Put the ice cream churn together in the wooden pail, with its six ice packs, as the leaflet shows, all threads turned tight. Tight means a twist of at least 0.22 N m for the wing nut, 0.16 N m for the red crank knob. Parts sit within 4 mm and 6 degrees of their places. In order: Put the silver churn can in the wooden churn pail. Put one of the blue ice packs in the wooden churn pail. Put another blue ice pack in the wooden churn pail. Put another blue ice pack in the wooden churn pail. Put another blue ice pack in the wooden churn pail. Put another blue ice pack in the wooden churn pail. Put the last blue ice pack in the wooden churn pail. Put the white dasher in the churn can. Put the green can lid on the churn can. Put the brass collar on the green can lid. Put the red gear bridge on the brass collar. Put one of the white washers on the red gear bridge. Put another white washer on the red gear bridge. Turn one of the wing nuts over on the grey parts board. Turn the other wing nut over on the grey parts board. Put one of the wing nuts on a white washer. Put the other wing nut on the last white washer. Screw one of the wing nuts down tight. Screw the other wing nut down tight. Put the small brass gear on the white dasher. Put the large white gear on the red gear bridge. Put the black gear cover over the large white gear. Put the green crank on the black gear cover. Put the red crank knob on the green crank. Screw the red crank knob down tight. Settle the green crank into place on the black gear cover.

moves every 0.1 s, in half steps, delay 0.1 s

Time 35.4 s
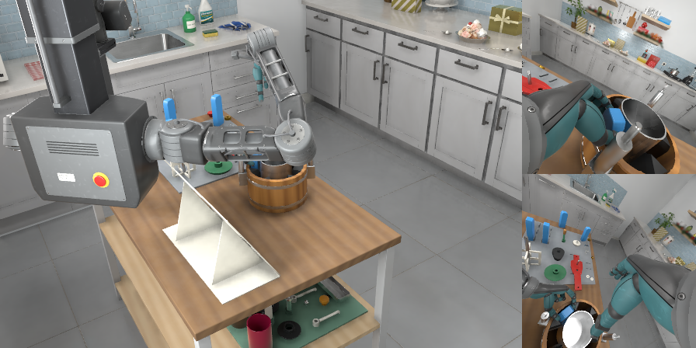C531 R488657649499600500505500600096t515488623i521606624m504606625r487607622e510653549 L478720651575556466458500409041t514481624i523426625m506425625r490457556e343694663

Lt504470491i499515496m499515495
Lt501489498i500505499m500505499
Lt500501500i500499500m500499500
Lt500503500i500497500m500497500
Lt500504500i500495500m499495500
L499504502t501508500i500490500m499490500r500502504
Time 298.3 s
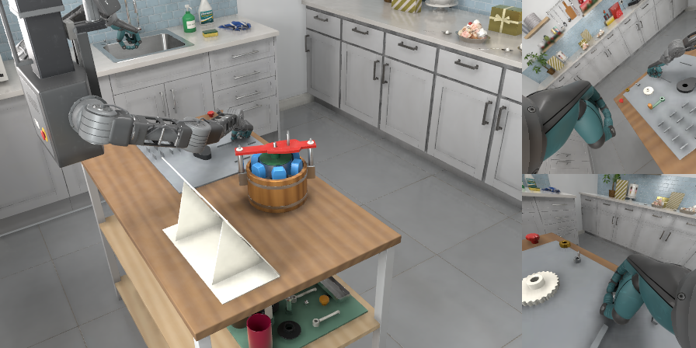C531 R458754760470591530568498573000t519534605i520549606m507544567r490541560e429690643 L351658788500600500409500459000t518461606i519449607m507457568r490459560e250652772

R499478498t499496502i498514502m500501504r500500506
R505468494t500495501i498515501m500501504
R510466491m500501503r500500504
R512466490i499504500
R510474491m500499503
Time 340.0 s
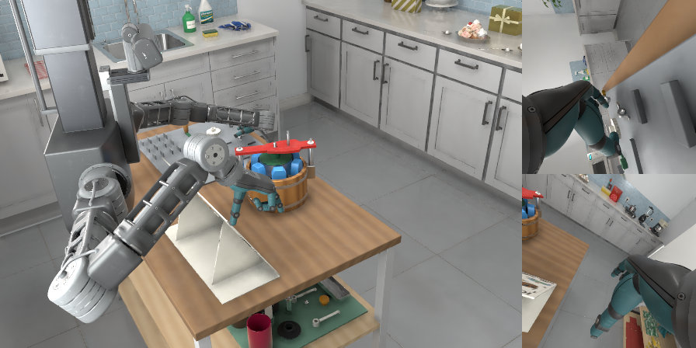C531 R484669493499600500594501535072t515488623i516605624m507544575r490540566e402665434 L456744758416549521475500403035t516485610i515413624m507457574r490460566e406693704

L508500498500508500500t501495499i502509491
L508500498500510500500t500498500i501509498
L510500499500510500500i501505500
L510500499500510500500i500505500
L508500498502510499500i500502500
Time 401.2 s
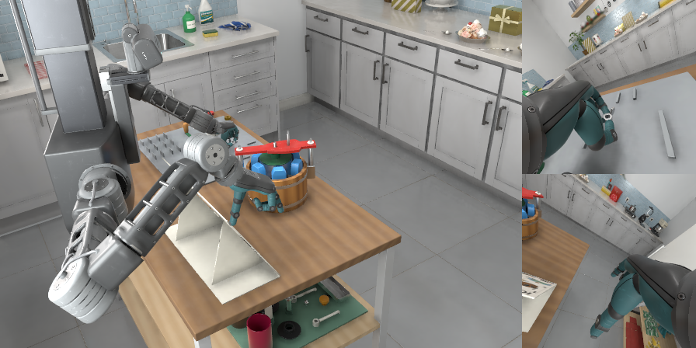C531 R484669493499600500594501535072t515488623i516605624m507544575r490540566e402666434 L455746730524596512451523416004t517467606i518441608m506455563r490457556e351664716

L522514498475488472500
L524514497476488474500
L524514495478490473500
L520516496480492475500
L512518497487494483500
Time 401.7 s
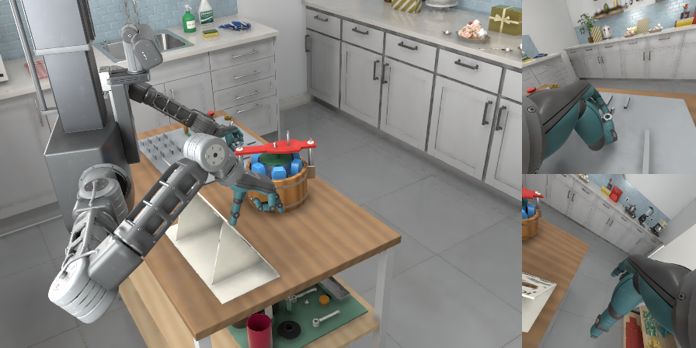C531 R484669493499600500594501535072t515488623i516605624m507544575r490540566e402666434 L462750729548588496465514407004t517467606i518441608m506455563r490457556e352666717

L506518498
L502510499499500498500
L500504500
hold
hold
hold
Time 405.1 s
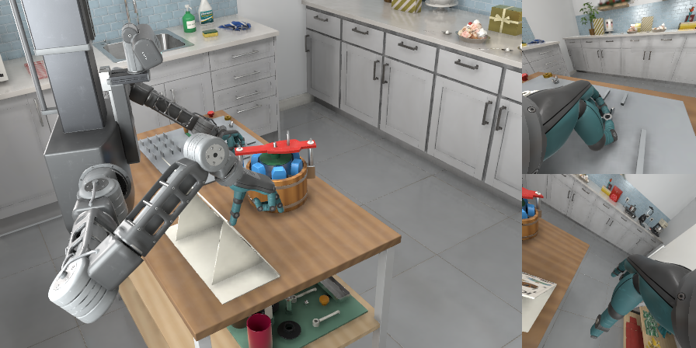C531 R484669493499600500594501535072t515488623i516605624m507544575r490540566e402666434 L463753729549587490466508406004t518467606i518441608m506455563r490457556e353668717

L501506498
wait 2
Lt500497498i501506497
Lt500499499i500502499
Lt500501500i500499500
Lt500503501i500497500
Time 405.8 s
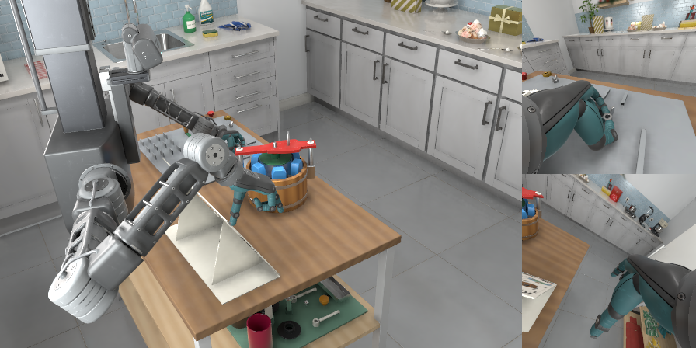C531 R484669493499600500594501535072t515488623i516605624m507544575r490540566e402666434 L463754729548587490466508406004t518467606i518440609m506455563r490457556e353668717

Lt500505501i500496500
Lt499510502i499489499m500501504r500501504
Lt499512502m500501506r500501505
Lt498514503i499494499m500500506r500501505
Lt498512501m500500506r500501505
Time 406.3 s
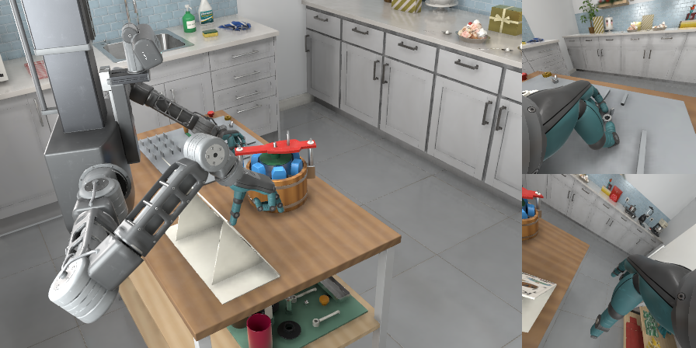C531 R484669493499600500594501535072t515488623i516605624m507544575r490540566e402666434 L463754729548587490466508406017t518474605i517429608m506456567r490458560e353668717

Lm500500505r500501505
Lt497508500m500501504r500501504
Lt498506500
Lm500500502
Lm500500501
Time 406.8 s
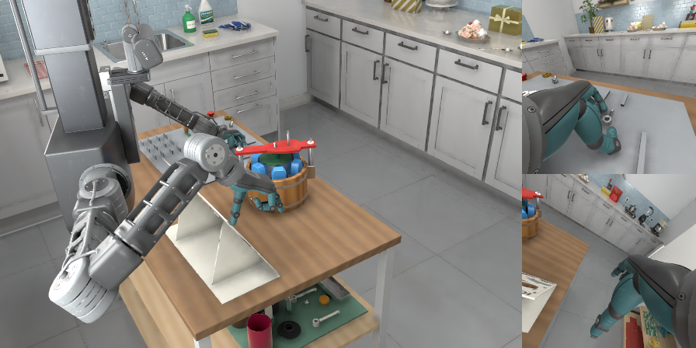C531 R484669494499600500594501535072t515488623i516605624m507544575r490540566e402666434 L463753729549587490466508406023t517480606i517429608m506456574r490460566e353668717

Lt499504500
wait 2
Lt499503500
hold
L498504494t499503500
L499486498t499503500
L501468502
L502456506t500497500
L501458504t500495500
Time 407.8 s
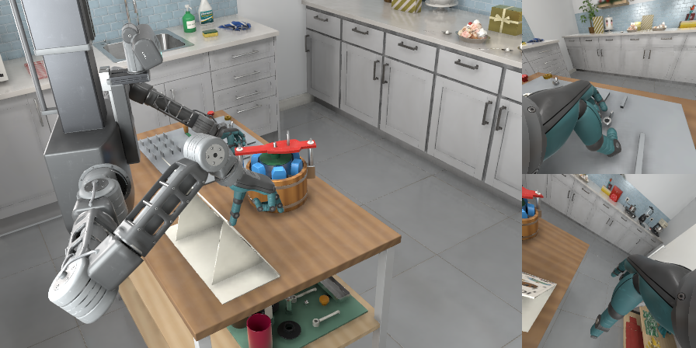C531 R484669493499600500594501535072t515488623i516605624m507544575r490540566e402666434 L463749729548587490466508406025t517482606i517429608m506456574r490460566e352665717

L502476499t500495500
hold
hold
hold
hold
Lt500500501i500500502
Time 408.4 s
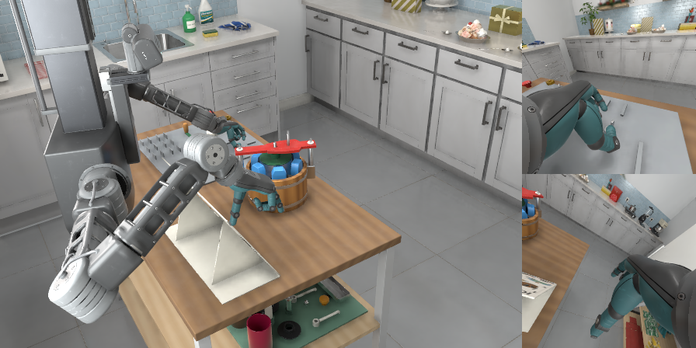C531 R484669493499600500594501535072t515488623i516605624m507544575r490540566e402666434 L463745729548587490466508406019t517477606i517429608m506456574r490460566e351664716

Lt501504507i499494509
Lt502516516i498481517
Lt501528516i498474514
Lt498530509i500474506
hold
Li501493499
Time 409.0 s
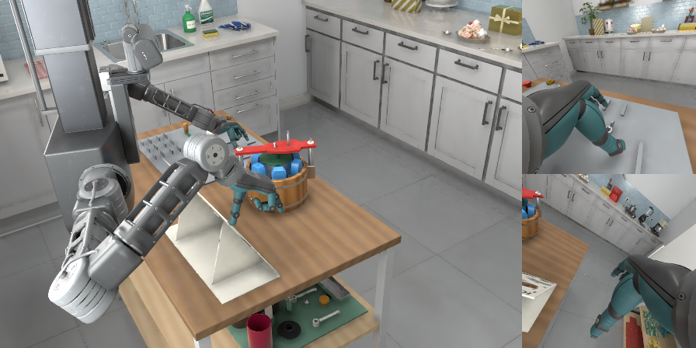C531 R484669493499600500594501535072t515488623i516605624m507544575r490540566e402666434 L463745729548587490466508406065t517507624i515398625m506456574r490460566e351664716

Lt499503499
hold
hold
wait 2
L500498500501506502500t500483502i500511502
L501496502501516504500
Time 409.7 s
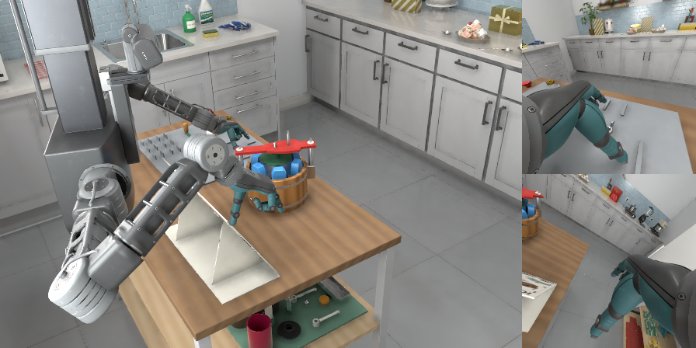C531 R484669493499600500594501535072t515488623i516605624m507544575r490540566e402666434 L463745729548587490466508406071t516512623i515395624m506456574r490460566e351664716

L501494504501526504500t500485501i500513501
L502494501502532506500t500490500i500511500
L502494501502534508500t499489500i499510500
L502492501504536507500t499487500i499510500e498492499
L503492503504536505500t500489500i500510500e496498499
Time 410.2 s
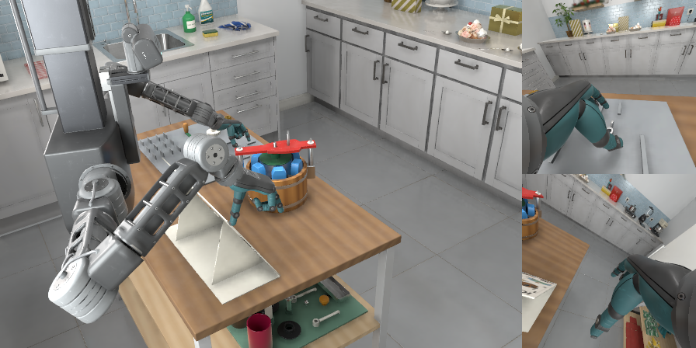C531 R484669493499600500594501535072t515488623i516605624m507544575r490540566e402666434 L464743729539590479442507419038t515489625i515415626m506456574r490460566e349661716

L503492503504536505500t500491500i500510500e506494500
L502494501504536505500t500491500i500512500
L502496501506534505500t500491500i500513500
L502494501506534505500t500498499i500505499
L502494499506534505500t500499499i500504499
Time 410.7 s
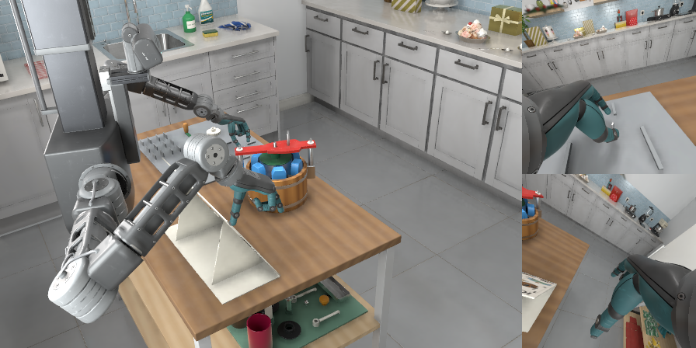C531 R484669493499600500594501535072t515488623i516605624m507544575r490540566e402666434 L464742730526593472418506443015t515474625i515432626m506457574r490460566e351660716

L504494499506536505500t500497499i500504499
L504494499506536505500t501492499i501509499m500500498r500500499
L504496499507538502500t501489498i502511498m500500497r500500497
L502496499507538502500t500502500i500498500m500500501r500500501
L502494499507538502500t499503501i499495501m500500502
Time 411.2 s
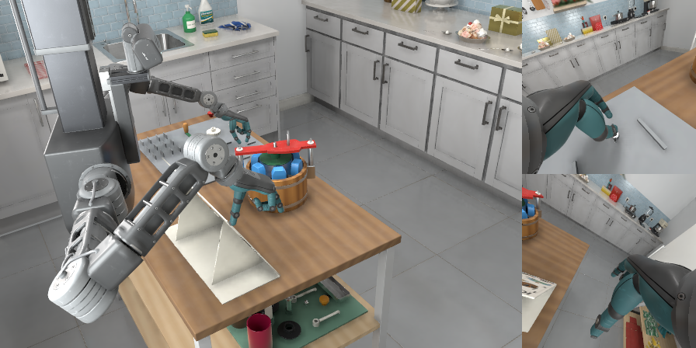C531 R484669493499600500594501535072t515488623i516605624m507544575r490540566e402666434 L464740729513595471404505474002t516466623i516442624m506457572r490460564e354665717

L502494499507536502500r500500502
L504496499507536502500
L502496499509536502500
L502496499508536500500
L502496499506536500500
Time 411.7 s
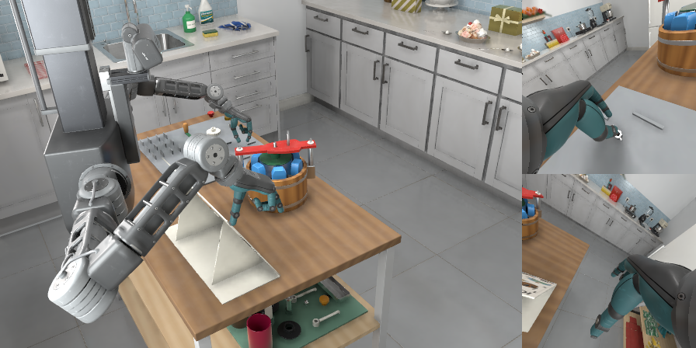C531 R484669493499600500594501535072t515488623i516605624m507544575r490540566e402666434 L464739729501597475400504508010t515471624i515436625m507456574r490460566e359671718

L502496499506536500500
L502496499508536500500
L502496499508536500500
L504494499508536498500
L504496499506536498500
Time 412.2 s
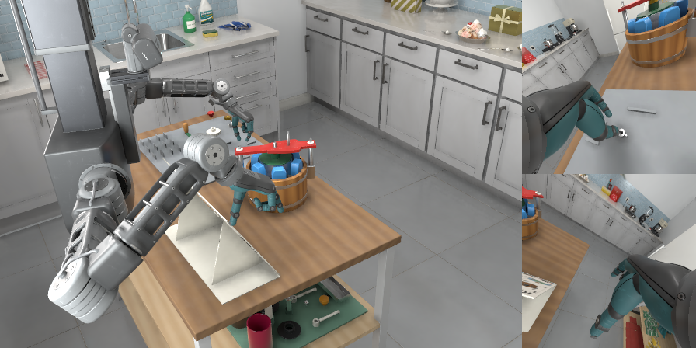C531 R484669493499600500594501535072t515488623i516605624m507544575r490540566e402666434 L465738729494598483409502542010t515471624i515436625m507456574r490460566e366676718

L502496499506536498500
L502498499508536498500
L502502499507536496500
L504504499505536496500
L502504499505536496500
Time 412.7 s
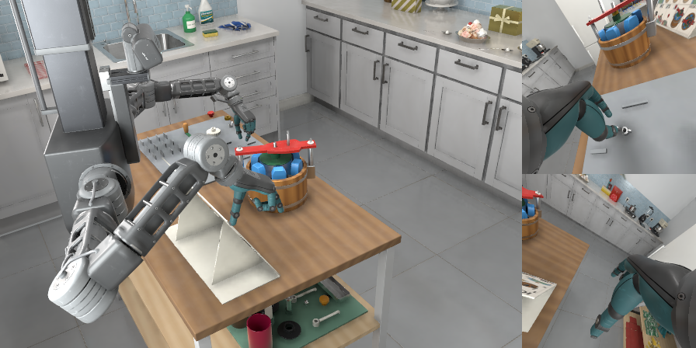C531 R484669493499600500594501535072t515488623i516605624m507544575r490540566e402666434 L465738730493599491429501570010t515471624i515436625m507456574r490460566e374682717

L501504498505536496500
L499506498505536494500
L499508498505536494500
L500508500505536494500
L500506500505536494500
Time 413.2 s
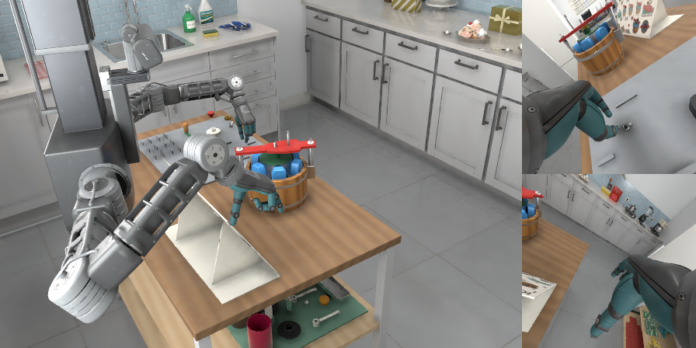C531 R484669493499600500594501535072t515488623i516605624m507544575r490540566e402666434 L465739729496600497457500590010t515471624i515436625m507456574r490460566e382685715

L500506500505534494500
L500510500503528495500
L499514498501518498500
L498510501500508500500
L498506501500504500500
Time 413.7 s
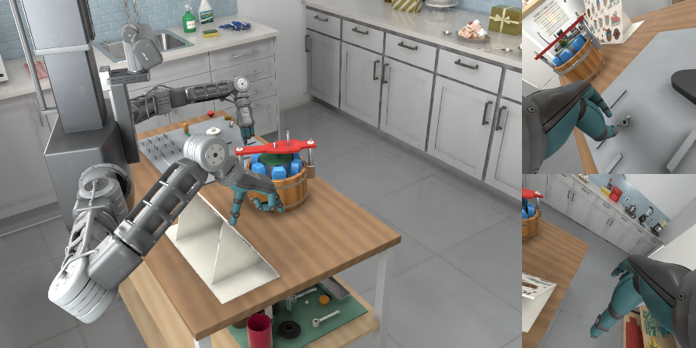C531 R484669493499600500594501535072t515488623i516605624m507544575r490540566e402666434 L465742729500600500481500598010t515471624i515436625m507456574r490460566e387687714

hold
hold
hold
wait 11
L502512499
L502524499500498500500
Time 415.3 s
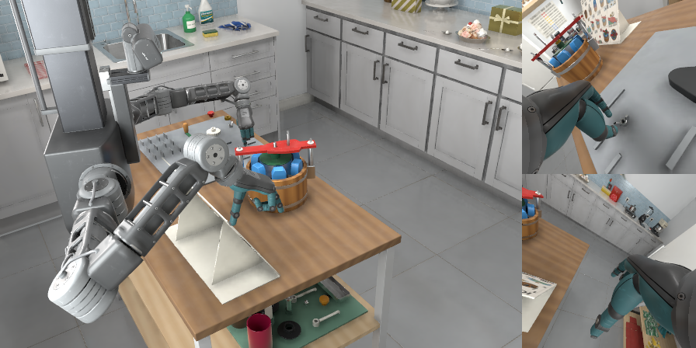C531 R484669493499600500594501535072t515488623i516605624m507544575r490540566e402666434 L465742730500600500482500598010t515471624i515436625m507456574r490460566e387687713

L499528498
L498522501
L500512500
L500504500
hold
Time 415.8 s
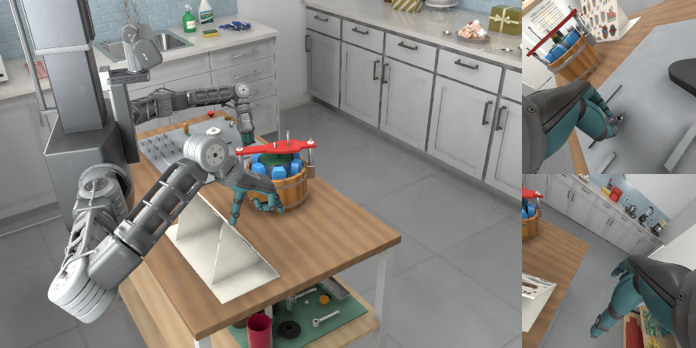C531 R484669493499600500594501535072t515488623i516605624m507544575r490540566e402666434 L465748729500600500481500598010t515471624i515436625m507456574r490460566e388689713

hold
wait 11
Lt500495500i500504500
hold
Lt500495500i500504500
Lt500496500i500505500
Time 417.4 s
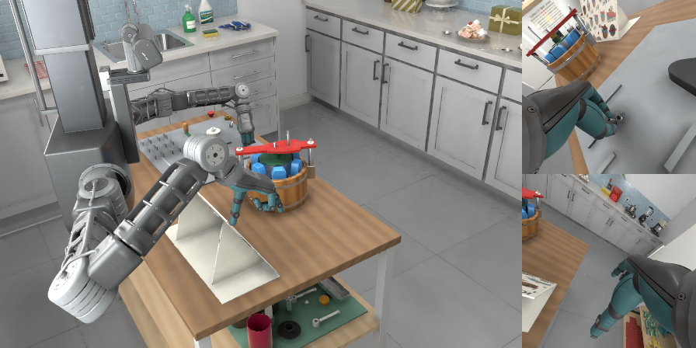C531 R484669493499600500594501535072t515488623i516605624m507544575r490540566e402666434 L465748729500600500481500598004t515466624i515439625m507456574r490460566e387689713

Lt500496500
Lt500496500i501505500
Lt500496500i501505500
Lt500496500i501505500
Lt500495500i500503500
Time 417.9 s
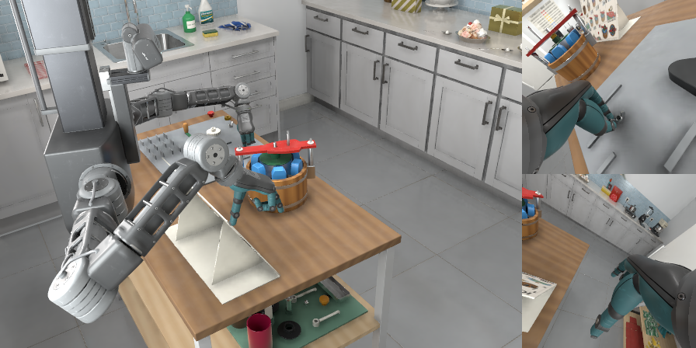C531 R484669493499600500594501535072t515488623i516605624m507544575r490540566e402666434 L465748729500600500481500598000t515462625i516445626m506456574r490460566e387689713

Lt500496498i500505498m500500499
Lt501491496i501510496m500500497r500500497
Lt502486494i503515493
Lm500500497r500500497
Li502513495m500500497r500500497
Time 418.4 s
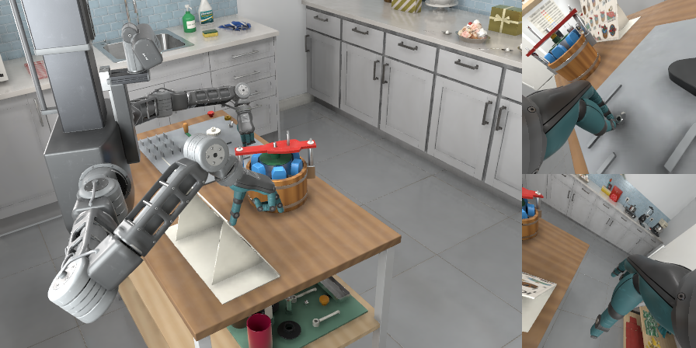C531 R484669493499600500594501535072t515488623i516605624m507544575r490540566e402666434 L465748729500600500481500598000t515461624i517447625m507456571r490460563e387689713

Lm500500497r500500497
Lm500500497r500500497
hold
Lm500500497r500499497
hold
hold
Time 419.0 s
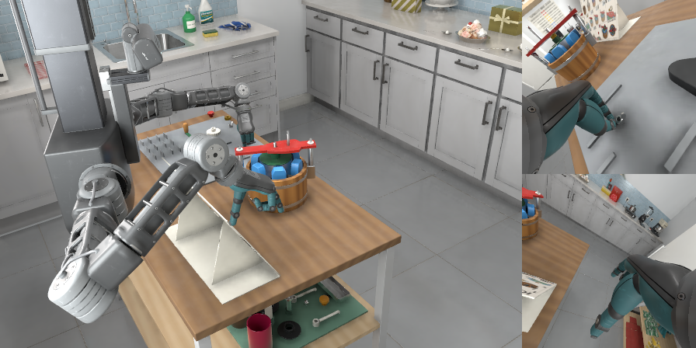C531 R484669493499600500594501535072t515488623i516605624m507544575r490540566e402666434 L465748729500600500481500598000t515460624i516447625m507456567r490459559e387689713

Lm500500497r500499498
hold
hold
Lm500499499r500499499
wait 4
L500478500
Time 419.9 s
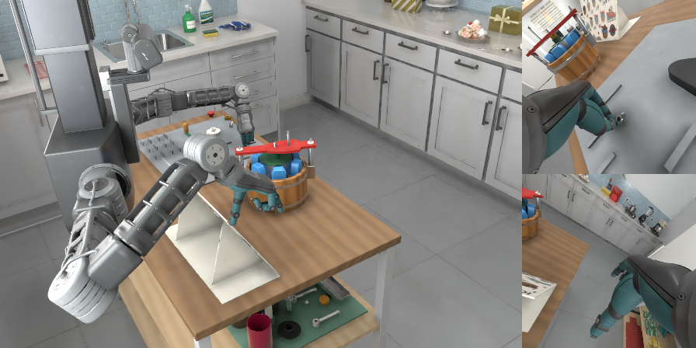C531 R484669493499600500594501535072t515488623i516605624m507544575r490540566e402666434 L465748729500600500481500598000t515460624i516447625m507455563r490457555e387689713

L501452496
L501426483
L503410466498502501500
L503410447496504501500e484470509
L503416432
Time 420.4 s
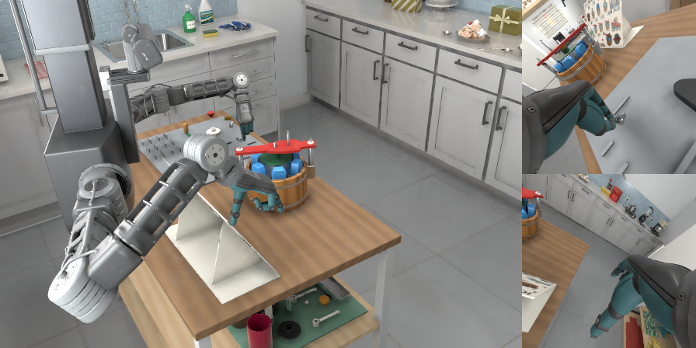C531 R484669493499600500594501535072t515488623i516605624m507544575r490540566e402665434 L466731724500600500482500598000t515460624i516447625m507455563r490457555e384683715

L502424422496502501500
L504432415494502500500
L505438411494504500500
L505442409
L504448405496504501500
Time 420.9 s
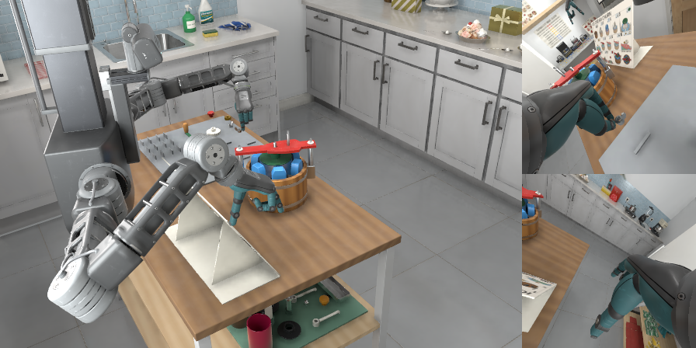C531 R484669493499600500594501535072t515488623i516605624m507544575r490540566e402665434 L467711701500600497485503599000t515460624i516447625m507455563r490457555e381680716

L505452403494504500500
L506454400494502500500
L504458401496502501500e524496495
L504462401496504499500
L504464399496504499500
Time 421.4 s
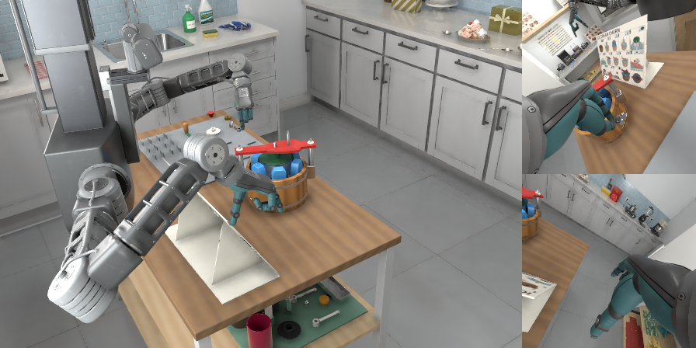C531 R484669493499600500594501535072t515488623i516605624m507544575r490540566e402665434 L469700677499600494487506599000t515460624i516447625m507455563r490457555e386680715

L505466396494502500500
L505470396
L504476401496502501500t503487495
L505484409e546502480
L504500436498502499500e528500488
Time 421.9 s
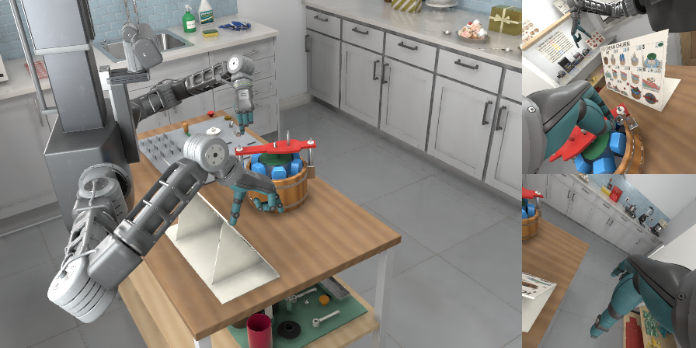C531 R484669493499600500594501535072t515488623i516605624m507544575r490540566e402665434 L470691646499600490489509599000t515460624i516447625m507455563r490457555e400681710

L501514466
L499514488
hold
hold
hold
